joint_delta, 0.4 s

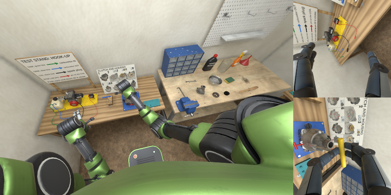R joints -32 23 87 -6 -99 25, 653 60 1139, 79 6 -61, 61 6 79, 7, tips 0 -13 144, 12 11 146, -12 12 146. L joints 26 -15 134 0 -109 0, 425 386 1147, 69 33 -65, -58 -28 -76, 126, tips 0 75 145, 12 -74 147, -12 -74 147. Torso joints 842. Base. Head -12 58. Camera 101 -13 1834, 52 -11 -85, -21 -98 0

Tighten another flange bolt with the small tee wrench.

R491454549483539509493t500524487i500479490m500481491 B500500500
